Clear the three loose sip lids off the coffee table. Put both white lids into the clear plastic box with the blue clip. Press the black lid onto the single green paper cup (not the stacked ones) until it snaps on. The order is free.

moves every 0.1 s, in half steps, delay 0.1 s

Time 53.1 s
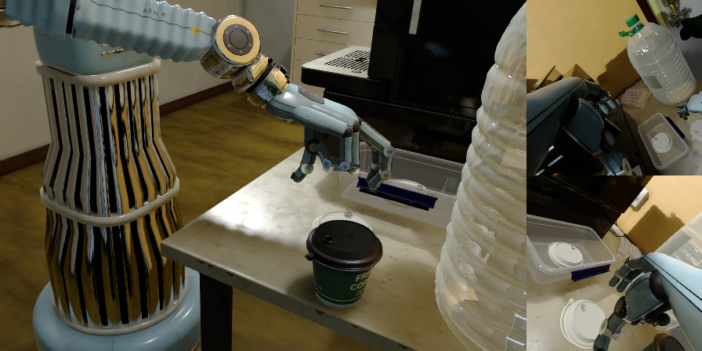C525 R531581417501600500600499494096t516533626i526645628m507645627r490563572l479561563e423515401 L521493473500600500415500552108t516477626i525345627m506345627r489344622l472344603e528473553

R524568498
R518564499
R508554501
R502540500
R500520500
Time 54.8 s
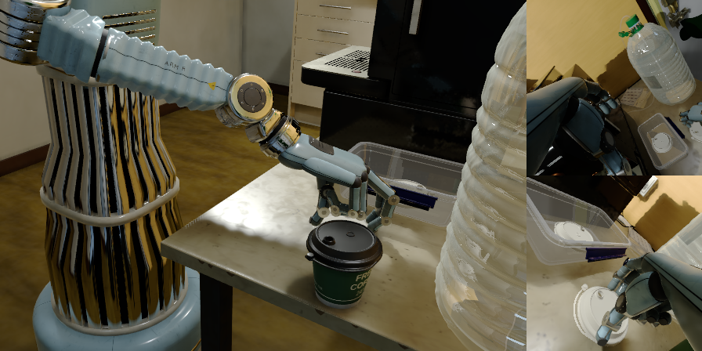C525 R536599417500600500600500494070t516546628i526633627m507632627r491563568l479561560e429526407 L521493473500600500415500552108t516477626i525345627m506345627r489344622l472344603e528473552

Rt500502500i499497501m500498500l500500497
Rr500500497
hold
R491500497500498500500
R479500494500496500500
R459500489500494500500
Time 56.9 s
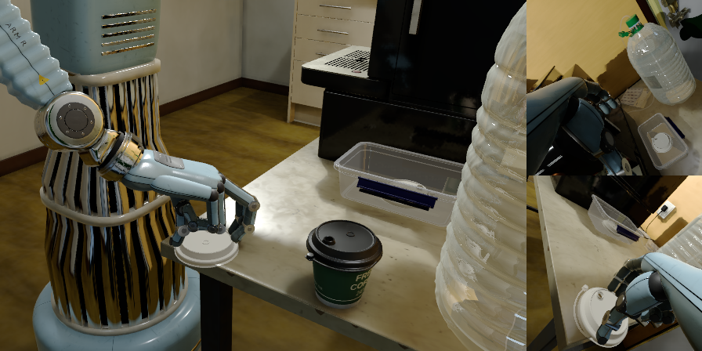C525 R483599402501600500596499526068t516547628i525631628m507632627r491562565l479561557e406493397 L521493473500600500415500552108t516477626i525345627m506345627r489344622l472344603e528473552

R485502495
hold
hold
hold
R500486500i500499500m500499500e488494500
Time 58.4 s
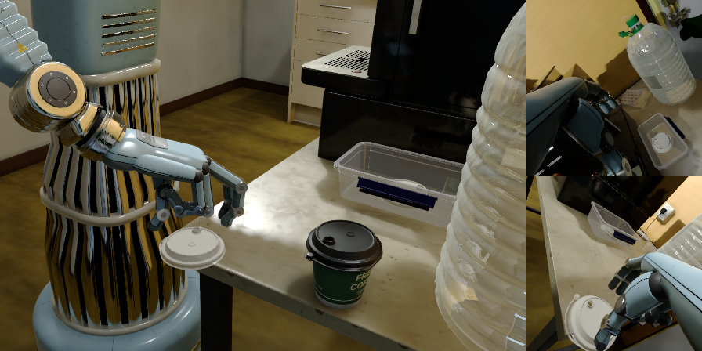C525 R478591400498600500597502524078t517542628i525636628m507636627r491563571l479561562e400487398 L521493473500600500415500552108t516477626i525345627m506345627r489344622l472344603e528473552

R496458468502568536500t500511500i500489500m500488500
R494468467505568538500t500510499i500489500m500488500e544426519
R490484467510562535500t500510499i500489500m500488500e543450515
R485498474515554530500t500510499i500496500m500495500e534478508
R484506476519550527500t500505500i500495500m500496500e520502500
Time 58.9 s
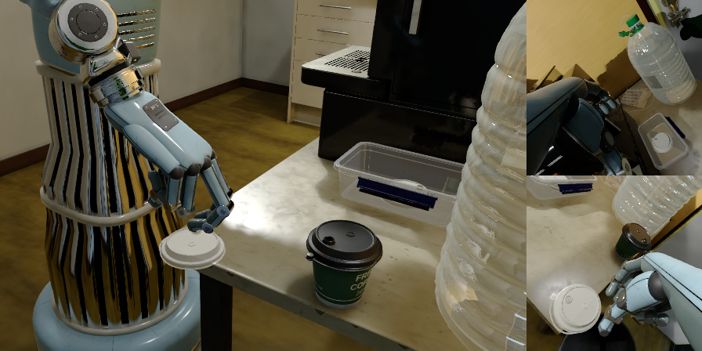C525 R475583392470594517589534468042t517559627i525618628m507616627r491563572l480560563e406471401 L521493473500600500415500552108t516477626i525345627m506345627r489344622l472344603e528473552

R483512473525556528500t499500500i500499500m500499500e509526492
R481518471530564531500t500502500i500496499m500496499r500500498l500500498e502544487
R477520472532568533500t500499500i500500499m500499500r499500500l501500500e503558485
R475520472532568533500t500504500i500498500m500498500r500500498l500500499e514552489
R473522472533566529500t500499500i500500501m500501501r500500501l501500501
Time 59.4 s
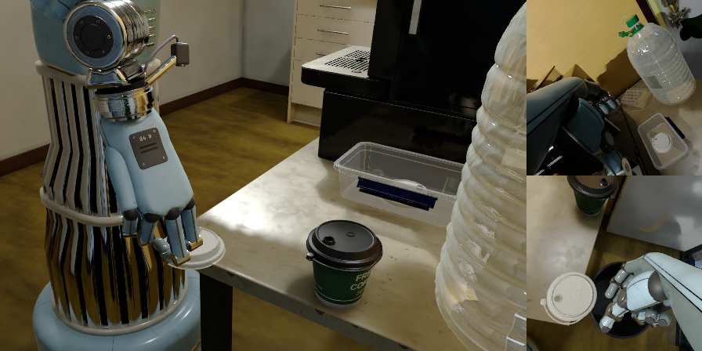C525 R469587386468574560546567442035t516563627i525615627m507613627r491563571l480561562e408479399 L521493473500600500415500552108t516477626i525345627m506345627r489344622l472344603e528473552

R476526478535566524500t500503500i500497500m500499500r500500499l501500499
R479532485539566515500t500505499i500496499m500497499r500500496l501500497
R484536491543566505500t500506499i500496499m500496499r500499496
R487540496546566496500t500499499i500502500m500502500r500500501l500500502
R490540502547564490500t500496500l500500502e467590498
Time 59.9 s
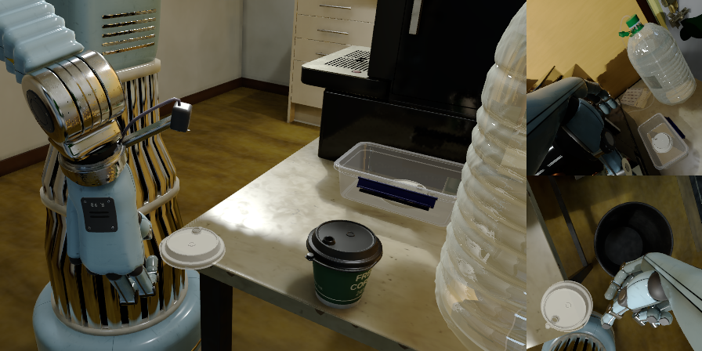C525 R466593383509540591502591460026t516568627i525611627m507610627r491562568l480561559e413494398 L521493473500600500415500552108t516477626i525345627m506345627r489344622l472344603e528473553

R491542506547566488500l500500502e452596502
R489540506543562490500l501500501e451590509
R491530506533548492500e461568511
R495520505521532494500e473544509
R498508502510516498500
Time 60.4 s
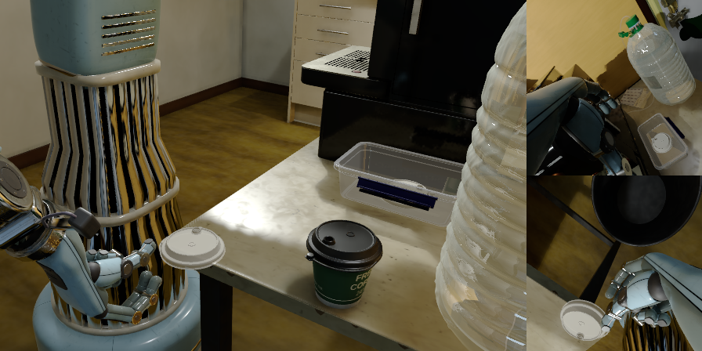C525 R466601384558503581499600497034t516564627i525614627m507614627r491563572l480560562e403517399 L521493472500600500415500552108t516477626i525345627m506345627r489344622l472344603e528473552

hold
R500500500500500500500
hold
hold
R513498518t500501500
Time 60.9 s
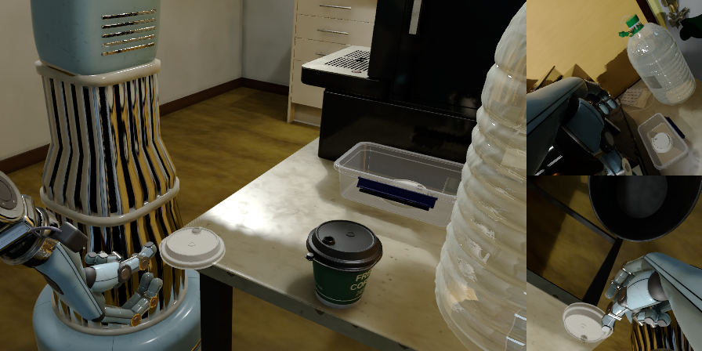C525 R466602384562500579499600500034t516564627i525614627m507614627r491563572l480561562e402520400 L521493473500600500415500552108t516477626i525345627m506345627r489344622l472344603e528473552

R526498534t500503500i500498500m500498500r499500499l500500499e486496498
R531498539t500501500i501500500m500500501r499500500l500500501e484502501
R527500536t500503500i500498500m500498500r500500499l501500499e488502502
R521500529t500500499m500499500r500501500l501500501e492502501
R516500522t500500499e494504501
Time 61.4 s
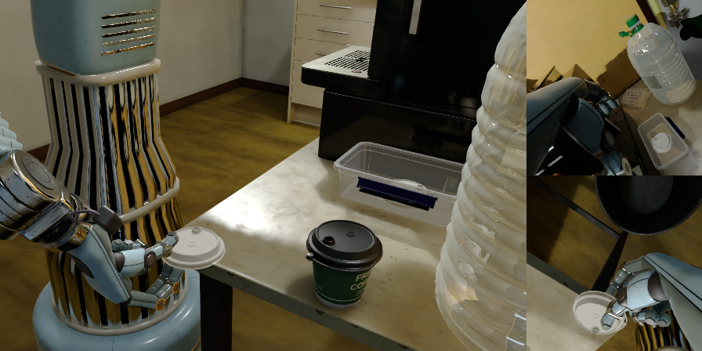C525 R473602393561500579499600500030t516566627i526613627m507613627r491563571l479561562e399520400 L521493473500600500415500552108t516477626i525345627m506345627r489344622l472344603e528473553

R508498511t500499500
hold
hold
hold
R500500502t500503501i500495500m500495500
Rt500505501
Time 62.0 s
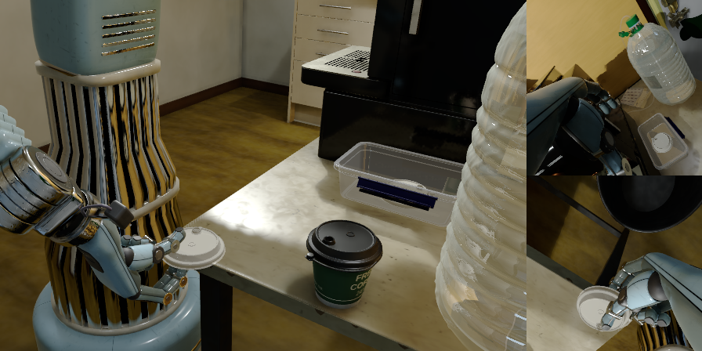C525 R474602395562500579499600500030t516566627i525612627m507612627r491563572l479561563e398520400 L521493473500600500415500552108t516477626i525345627m506345627r489344622l472344603e528473552

Rm500495500
Rt500506499i500495500m500495500
Rm500495500
Ri500495500m500495500
Ri500495500m500495500
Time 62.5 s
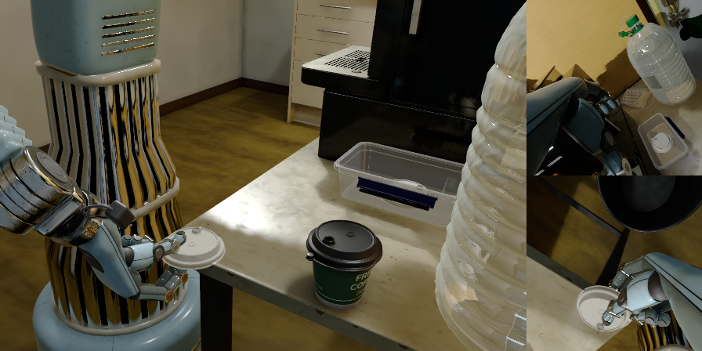C525 R474602395562500579499600500015t517573627i525605627m507605627r491563572l479561563e398520400 L521493473500600500415500552108t516477626i525345627m506345627r489344622l472344603e528473552

Rm500495500
Rt499506499i500496500m500495500
Rt499505500i500496500m500495500
Ri500496500m500495500
Rt500498500i500496500
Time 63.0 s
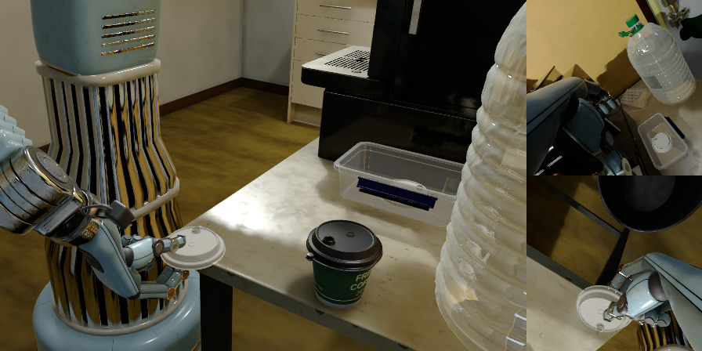C525 R474602395562500579499600500003t516578626i525599627m507597627r491563572l479561563e398520400 L521493473500600500415500552108t516477626i525345627m506345627r489344622l472344603e528473552

Rt501501500i500501500m500500499
Rt501503499i500501500r500500498l501500498
Rr500500497
Rm500499500r500500496l501500497
R500500500t500501500
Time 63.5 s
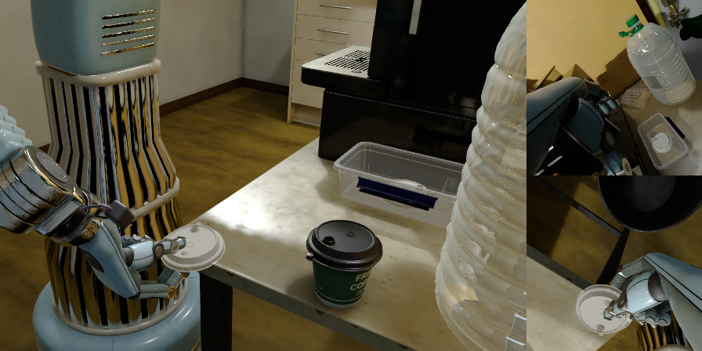C525 R474602395562500579499600500000t516580626i525597627m507596627r491563570l480561561e398520400 L521493473500600500415500552108t516477626i525345627m506345627r489344622l472344603e528473552

hold
hold
R500488500
R500474500
R498456498e479478496
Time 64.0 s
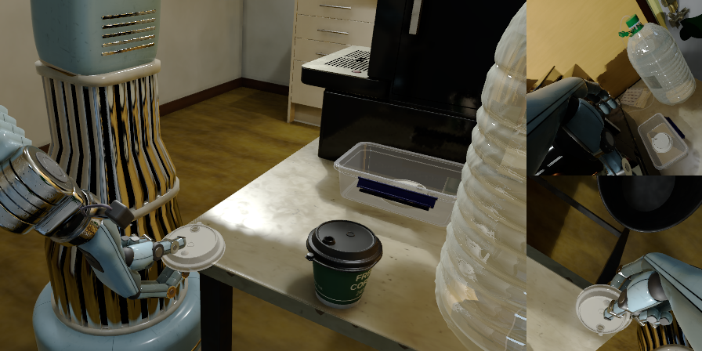C525 R474601395561500579499600500000t516580626i525597627m507596627r491563568l480561559e398519400 L521493473500600500415500552108t516477626i525345627m506345627r489344622l472344603e528473552

R500440498
R506418501496494501500
R517406507490484500500
R536418520480468501500
R552438531472454503500
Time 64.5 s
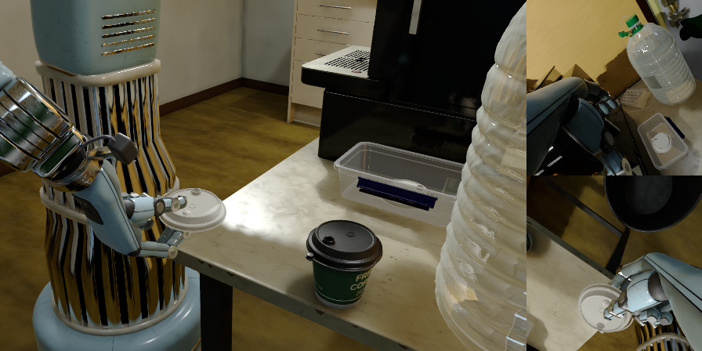C525 R476583395557504582499600496000t516580626i525597627m507596627r491563568l480561559e393508398 L521493473500600500415500552108t516477626i525345627m506345627r489344622l472344603e528473552

R561452538468448502500
R562458540466448502500
R560460540466448502500
R560460540466448502500
R560460542466448502500e581470512
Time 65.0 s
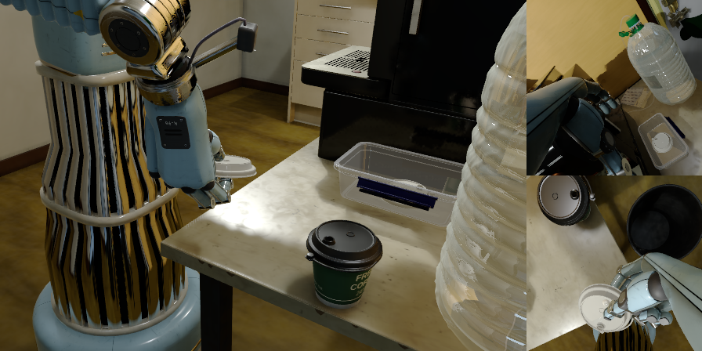C525 R489571405515532593505594467000t516580626i525597627m507596627r491563568l480561559e409502397 L521493473500600500415500552108t516477626i525345627m506345627r489344622l472344603e528473552

R561462546466448502500
R564464550467448500500
R568468553469448497500
R575472558470448491500
R578480563475446486500
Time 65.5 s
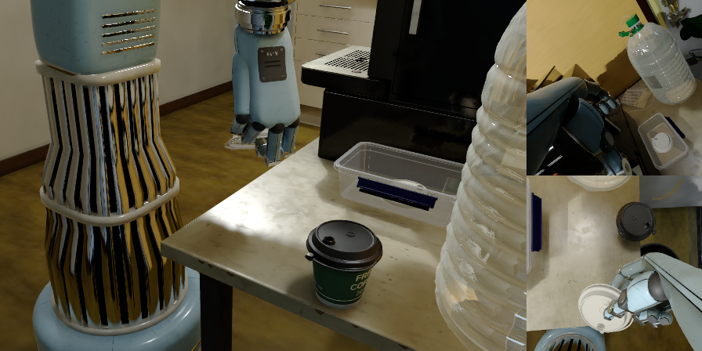C525 R505562416472560575526580446000t516580626i525597627m507596627r491563568l480561559e432495402 L521493473500600500415500552108t516477626i525345627m506345627r489344622l472344603e528473552

R581488569480446481500
R583492571482446477500e555498533
R583494571483446474500e551498534
R581496571485446474500e547502534
R581498571487446474500e545506537
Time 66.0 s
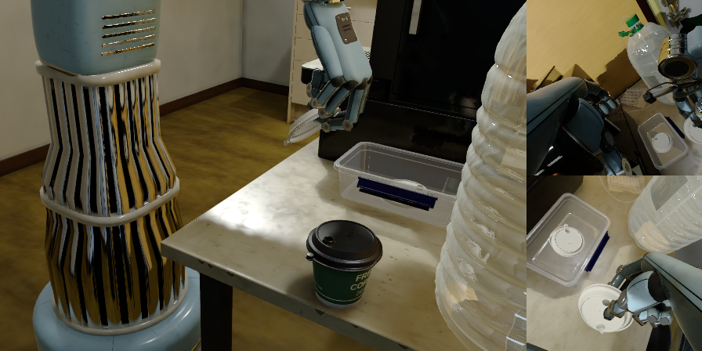C525 R527559432453579540565561455000t516580626i525597627m507596627r491563568l480561559e449494412 L521493473500600500415500552108t516477626i525345627m506345627r489344622l472344603e528473552

R579500569488446476500
R575516566488450476500
R569538559490458477500
R548568542493472485500
R528590523497488492500
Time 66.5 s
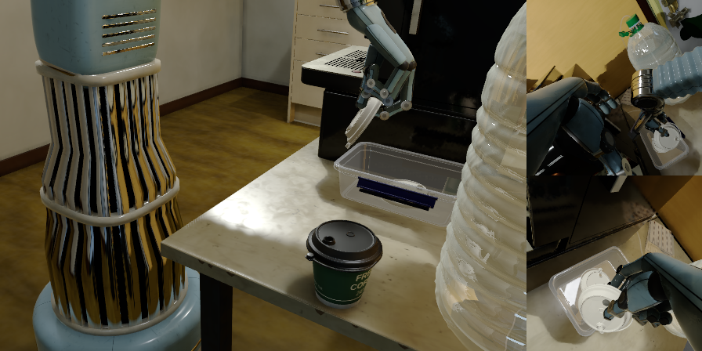C525 R549563448459591507590541487000t516580626i525597627m507596627r491563568l480561559e462498423 L521493473500600500415500552108t516477626i525345627m506345627r489344622l472344603e528473552

R514586510499496496500
R505566505e504534513
R502548502e501522508
R500534500
R500518500
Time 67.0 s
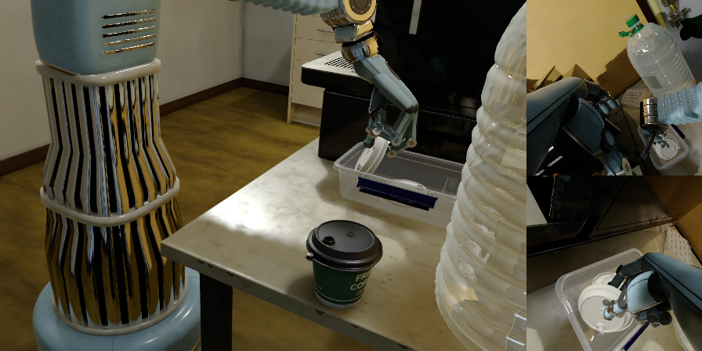C525 R553582452462592503592538492000t516580626i525597627m507596627r491563568l480561559e466509429 L521493473500600500415500552108t516477626i525345627m506345627r489344622l472344603e528473552

hold
hold
hold
R502508500t499501500
R506514499t500501500
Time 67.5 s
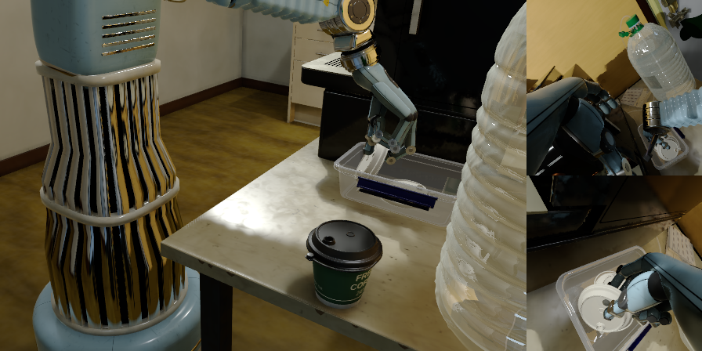C525 R554584452462593503592538492000t516580626i525597627m507596627r491563568l480561559e466510429 L521493473500600500415500552108t516477626i525345627m506345627r489344622l472344603e528473552

R508516499t500499500i500501500m500501500l500501500
R508518497t500497500i500504500m500504500l500501500
R508520497t500495500i500506500m500506500l500499500
R508518497t500488503i500516500m500518500r500500502l500499501
R506510499t501488501i500516500m500518500l501500502
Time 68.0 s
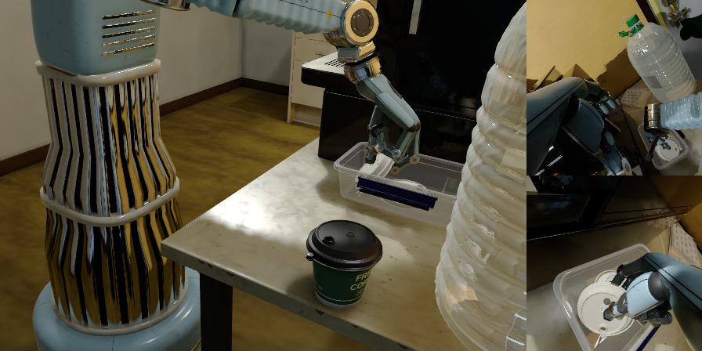C525 R556589451462592503592538492006t516578626i525601627m507599627r491563568l479561559e468513432 L521493473500600500415500552108t516477626i525345627m506345627r489344622l472344603e528473552

Ri500512500r500500503
Rm500505500l501500502
Rt499495500
Rt499499499i500496500m500495500
R500486500t500491499i500507500m500507500l501500501
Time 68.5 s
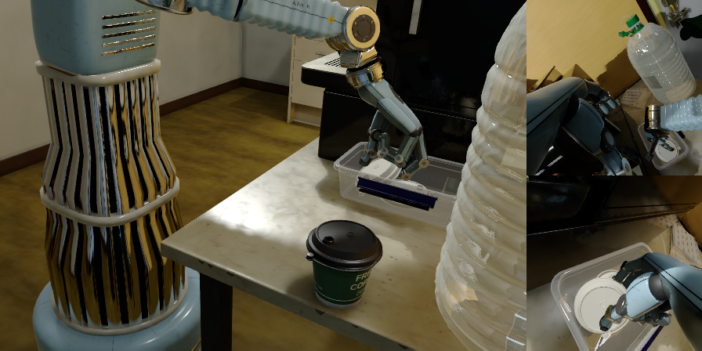C525 R556590451462592503592538492036t517564629i526616627m507617627r491563571l479561562e468514434 L521493473500600500415500552108t516477626i525345627m506345627r489344622l472344603e528473552

R500468500t500485500i500514500m500515500
R495440497
R487416494500502498500
R467410484501502494500m500502500r499500500e465442441
R442422472500502490500
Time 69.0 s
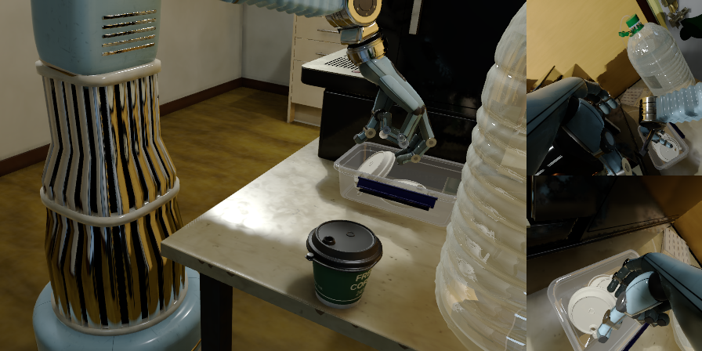C525 R555578450463593503593537491064t516549628i526629627m507630627r491563572l480561563e466508429 L521493473500600500415500552108t516477626i525345627m506345627r489344622l472344603e528473552

R422438463500502486500
R412452459499504484500
R407460457500504486500
R407462457500504486500
R418466464500504488500
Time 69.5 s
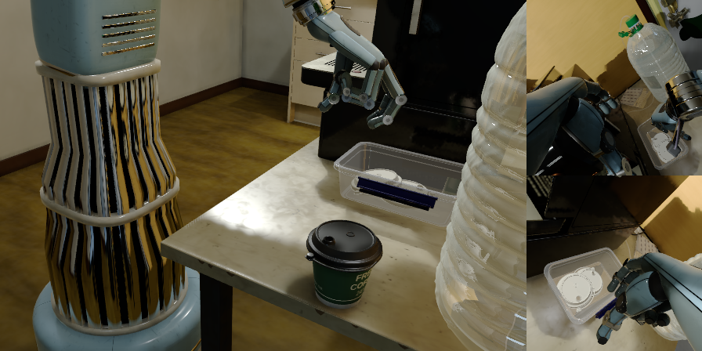C525 R536562441478597502597522488066t516548628i526630627m507630627r490563572l479561563e443497408 L521493473500600500415500552108t516477626i525345627m506345627r489344622l472344603e528473552

R436474471500502490500
R463486484
R485496495
R496500501500500502500
hold
